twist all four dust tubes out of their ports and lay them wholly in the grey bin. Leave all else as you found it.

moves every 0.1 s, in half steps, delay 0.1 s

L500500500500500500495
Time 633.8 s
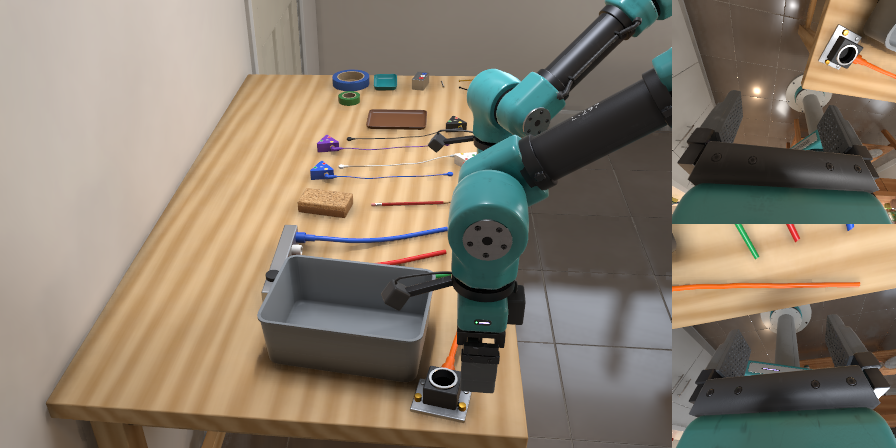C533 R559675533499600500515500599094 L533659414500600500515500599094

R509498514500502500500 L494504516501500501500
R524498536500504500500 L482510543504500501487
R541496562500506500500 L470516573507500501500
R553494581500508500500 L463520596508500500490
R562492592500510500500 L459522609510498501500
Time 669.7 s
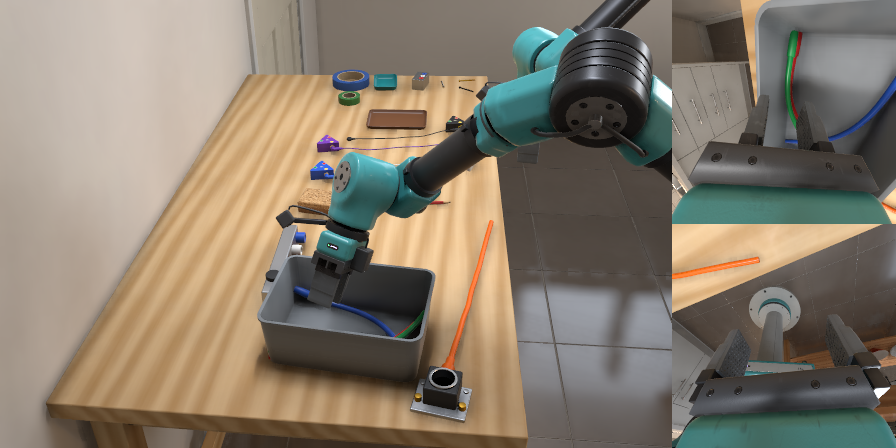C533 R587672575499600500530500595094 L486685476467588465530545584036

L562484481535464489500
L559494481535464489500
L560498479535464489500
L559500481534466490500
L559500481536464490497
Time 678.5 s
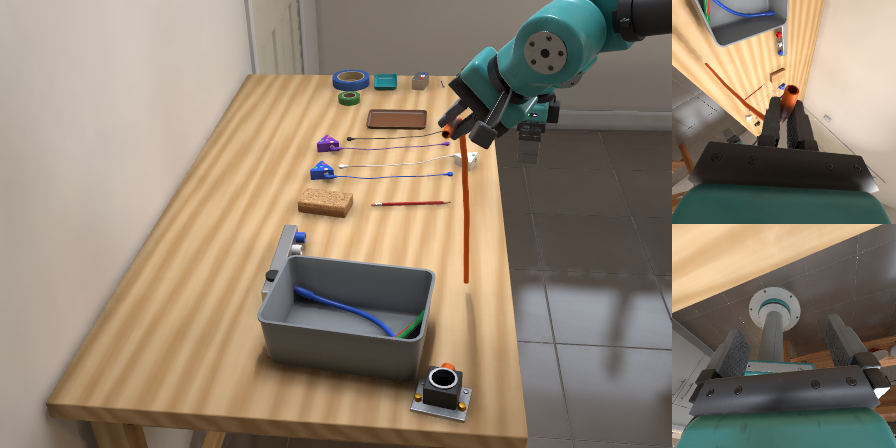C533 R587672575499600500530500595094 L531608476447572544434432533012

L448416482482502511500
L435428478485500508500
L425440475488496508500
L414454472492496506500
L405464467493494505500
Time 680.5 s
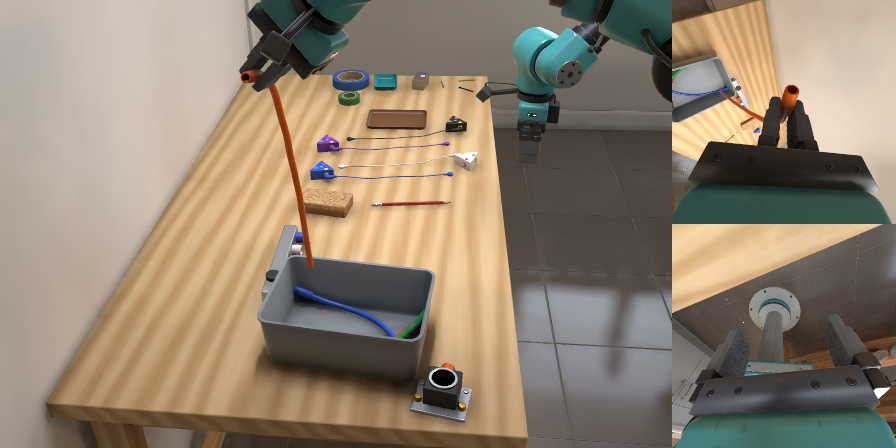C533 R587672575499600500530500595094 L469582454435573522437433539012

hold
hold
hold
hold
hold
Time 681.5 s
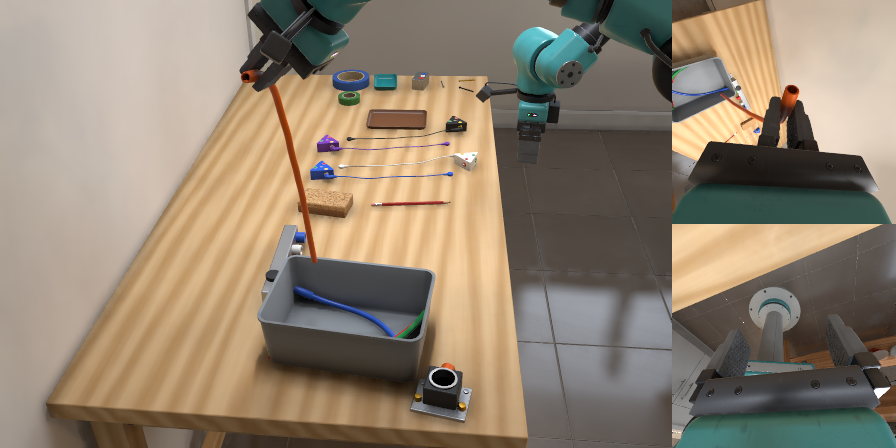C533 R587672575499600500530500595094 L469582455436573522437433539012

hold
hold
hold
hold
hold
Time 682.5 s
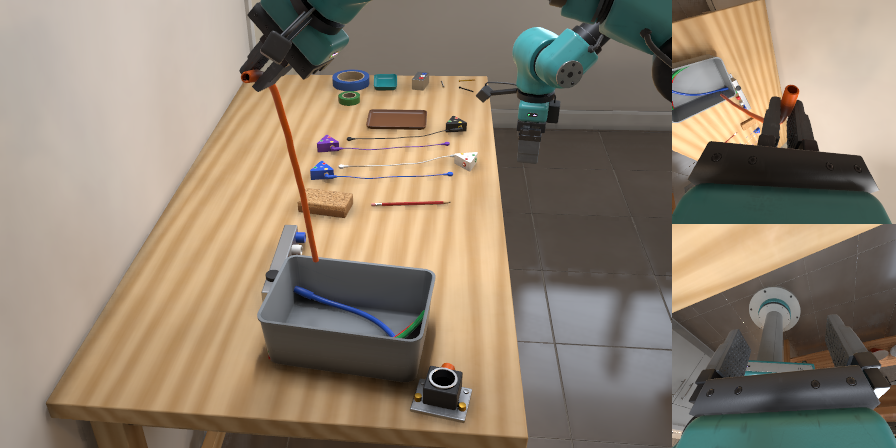C533 R587672575499600500530500595094 L469582455436573522437433539012

hold
hold
hold
hold
L496526507500496494500
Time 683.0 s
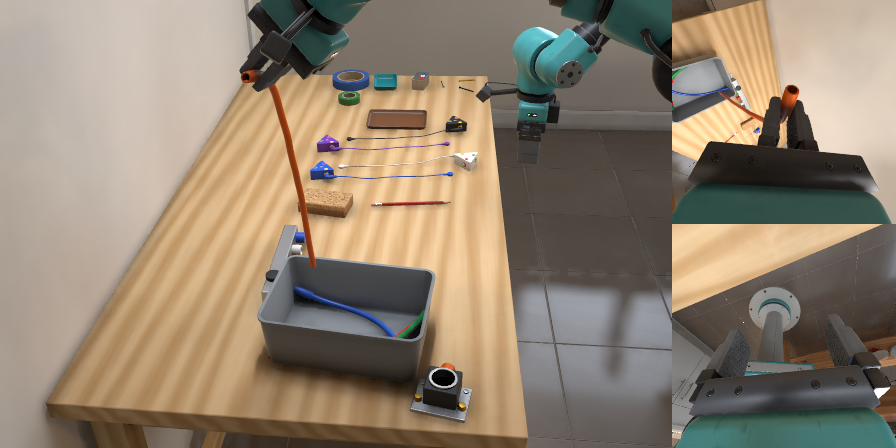C533 R587672575499600500530500595094 L469582455436573522437433539012

L494554516498494487500
L491576524495494485500
L491584527495492482500
L488592530495492479500
L491590524495496479500
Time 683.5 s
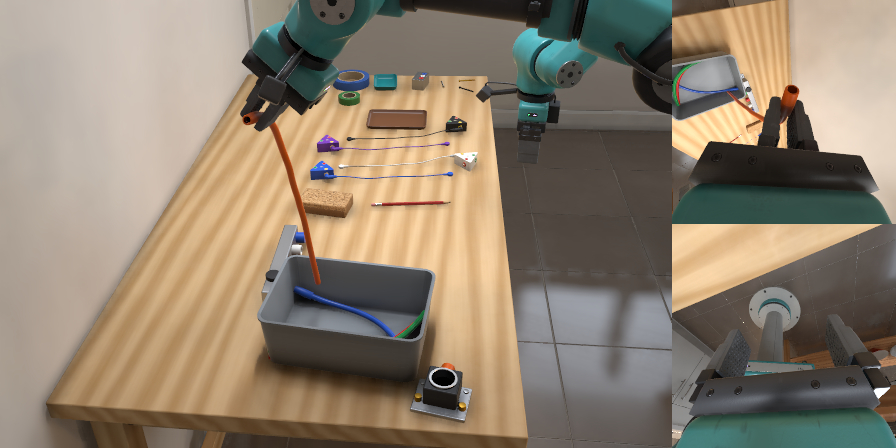C533 R587672575499600500530500595094 L467600460445582516426443537012

L496586516492506476500
L503580506488518472500
L507572498487526469500
L510570493487530469500
L512566490487532469500
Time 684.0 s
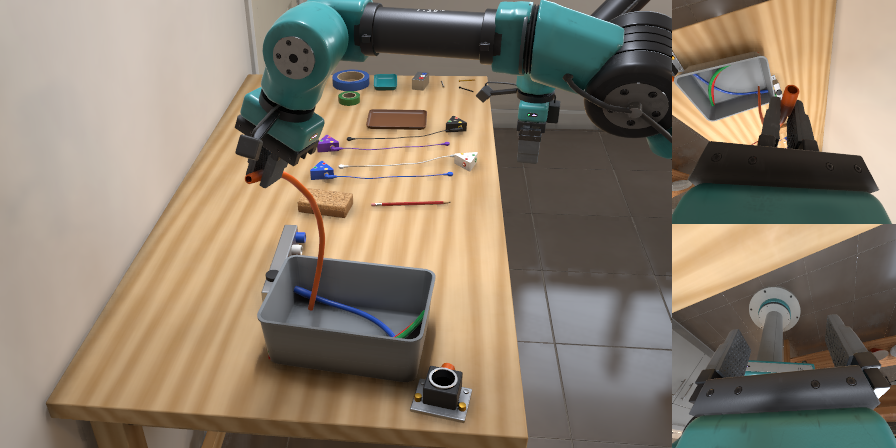C533 R587672575499600500530500595094 L467622462469594513421467552012

L511564491487532469500
L510568493486532471500
L511566494485532472500
L510566498482532472500
L507566504479532475500
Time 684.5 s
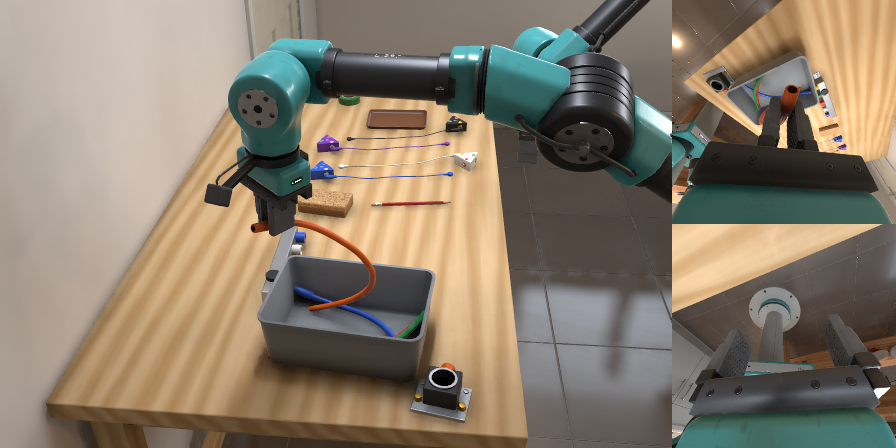C533 R587672575499600500530500595094 L471640460499600505436495577012

L508568512477534478500
L508566518474534481500
L504566523473534485500
L504562523474532487500
L507564525471532487500
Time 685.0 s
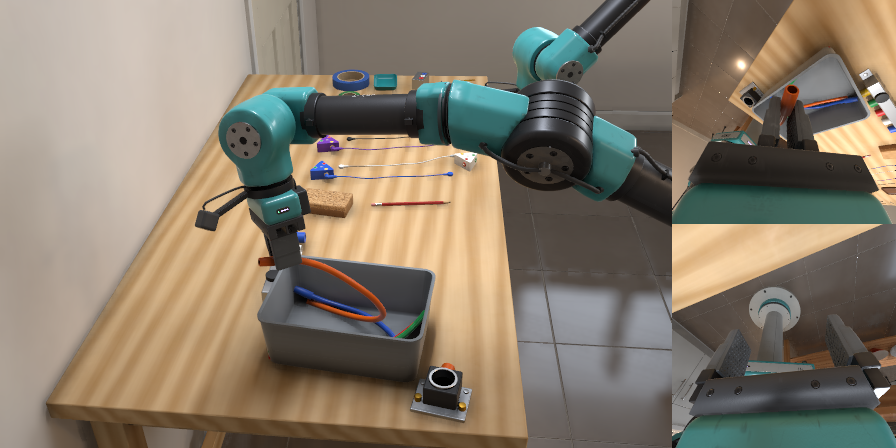C533 R587672575499600500530500595094 L472659464514597479466525591012

L507566528471534487500
L510568528471532490500
L512572528469532493500
L517570529470530497500
L519572526472526498500
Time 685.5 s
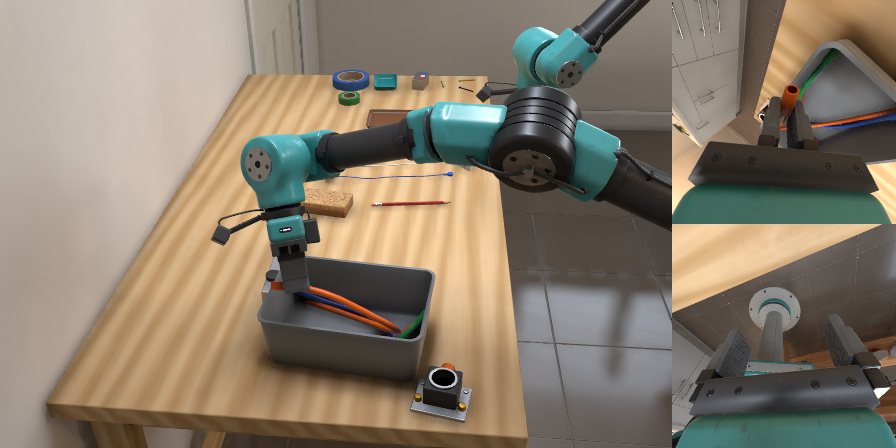C533 R587672575499600500530500595094 L475678472512585448497552585013

L516568521476522500500
L512566514479518499500
L507562507482516502500
L503558503486514503500
L500550500490510502500
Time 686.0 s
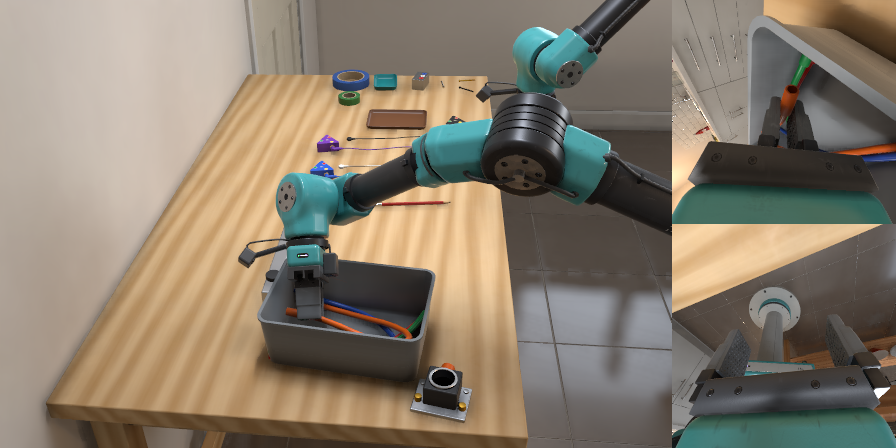C533 R587672575499600500530500595094 L479696476500572430512569571013

L500544500492508500500
L500524500
L500510500497502500500
hold
hold
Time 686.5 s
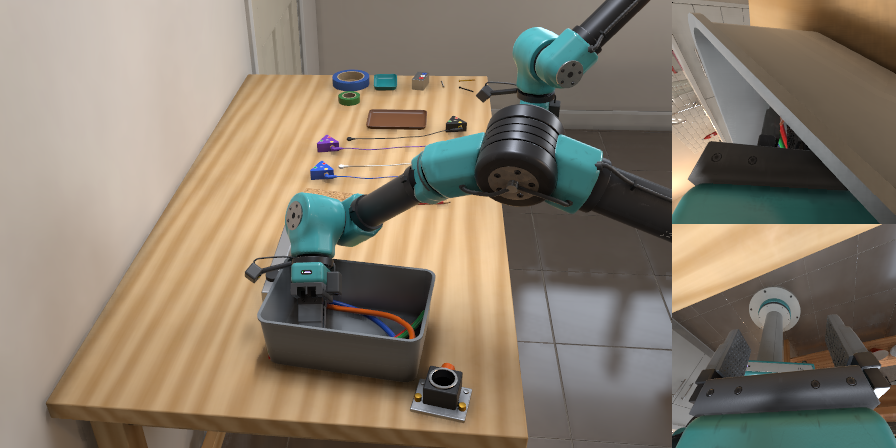C533 R587672575499600500530500595094 L479704476496568427516573567013

hold
hold
hold
hold
L500498500500500500524
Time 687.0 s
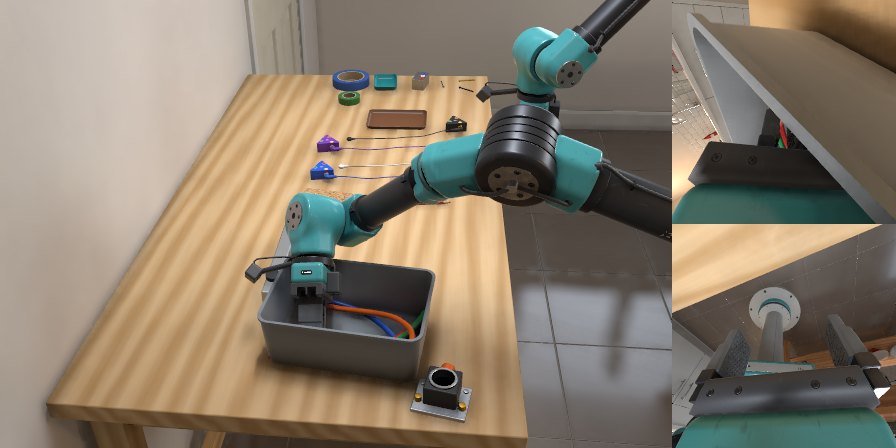C533 R587672575499600500530500595094 L479704476496568427516573567013

hold
hold
hold
hold
hold
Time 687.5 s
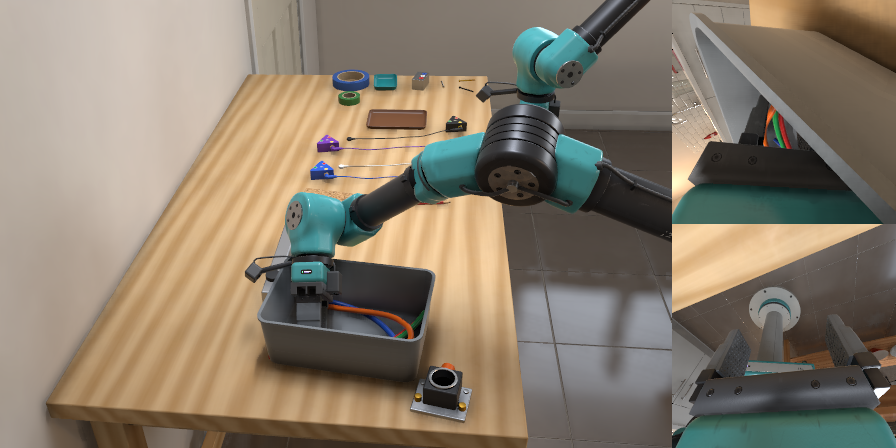C533 R587672575499600500530500595094 L479703476496568427516573567037

hold
hold
hold
hold
hold
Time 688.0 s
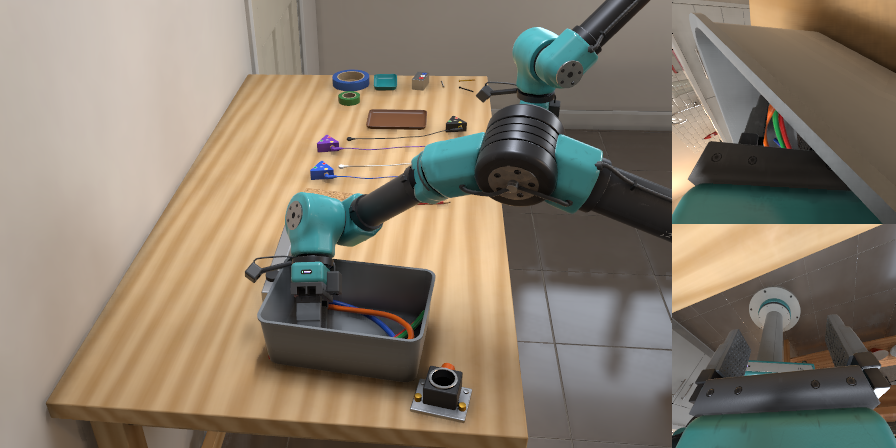C533 R587672575499600500530500595094 L479703476496568427516573567037

hold
hold
L501474501
L506444503
L511416502
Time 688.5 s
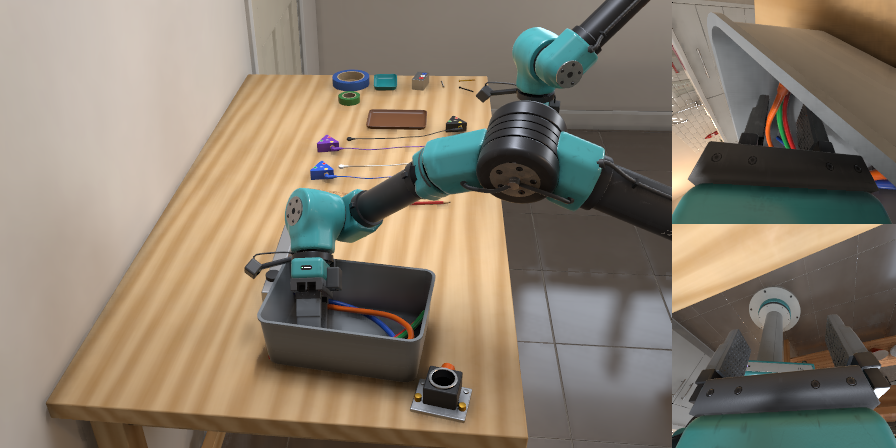C533 R587672575499600500530500595094 L479699476496568426516573566037

L518398501500500500518
L537392499
L554398495500500500539
L569412490
L573432489501498499534
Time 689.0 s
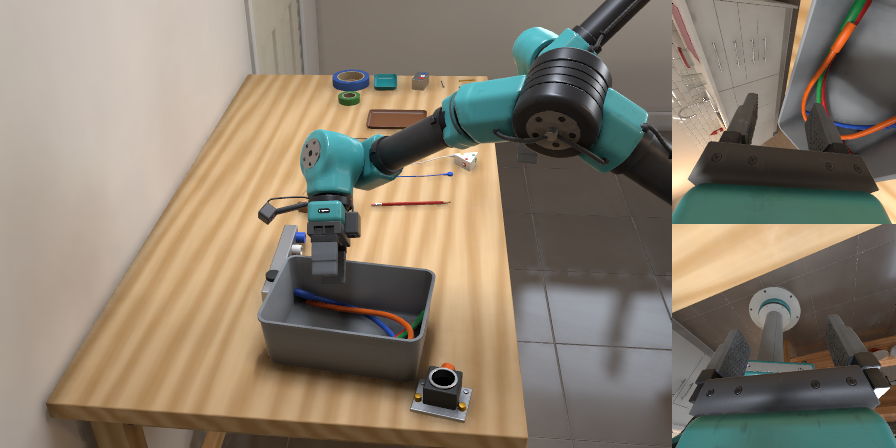C533 R587672575499600500530500595094 L489672475495568427516573567064

L565450489
L546466491
L523484496
L507496498
hold
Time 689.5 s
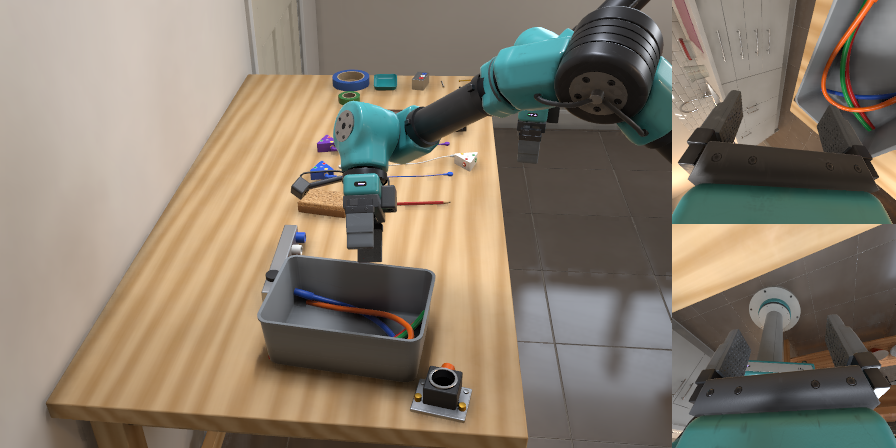C533 R587672575499600500530500595094 L501662473496568427515573567094

L500500500
hold
hold
hold
hold
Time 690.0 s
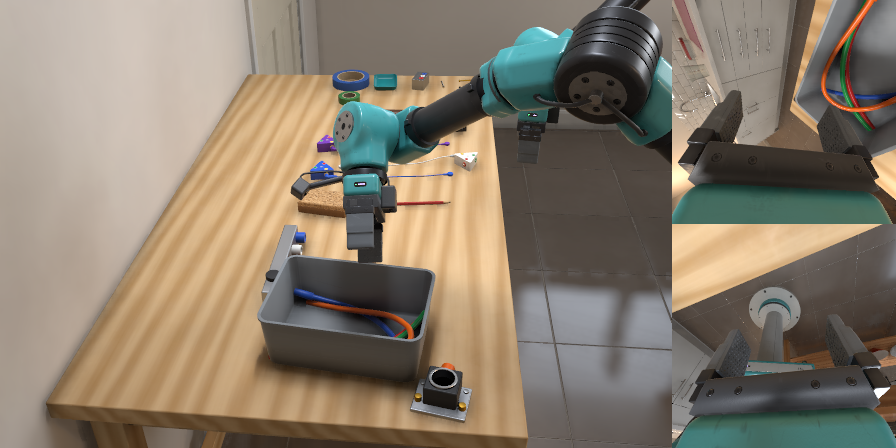C533 R587672575499600500530500595094 L501662473496568427515573567094

hold
hold
hold
hold
hold
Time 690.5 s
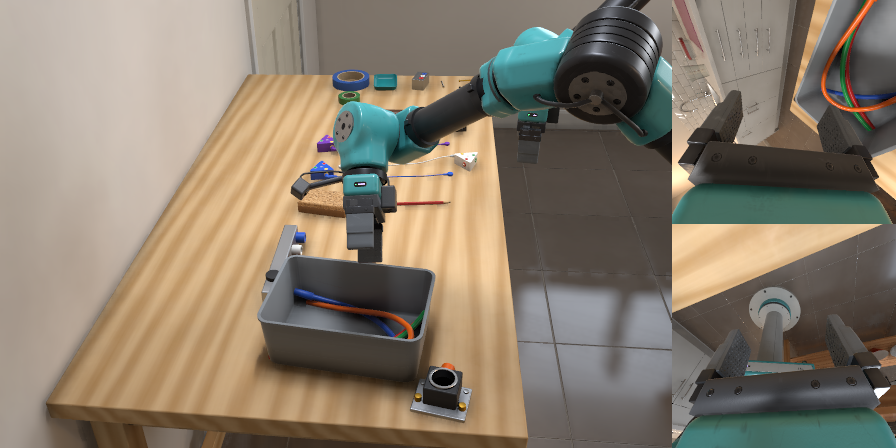C533 R587672575499600500530500595094 L501662473496568427515573567094

done
